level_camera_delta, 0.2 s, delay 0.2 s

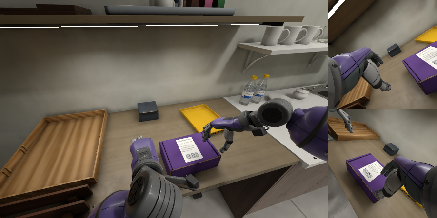R 190 394 338, -16 98 -10, -66 -3 75, 56, tips 15 11 124, 21 82 126, 4 83 126, -13 82 121. L -54 372 261, -11 91 39, 29 41 -87, 70, tips 14 -5 125, 21 -89 126, 4 -89 125, -12 -89 122. Base. Camera 532, 0 57 82, 100 0 0

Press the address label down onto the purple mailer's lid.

R575482548517469495499t500500500i500500500m500500500r500500500 L500500500500500500501t500500500i500500500m500500500r500500500 B500500500
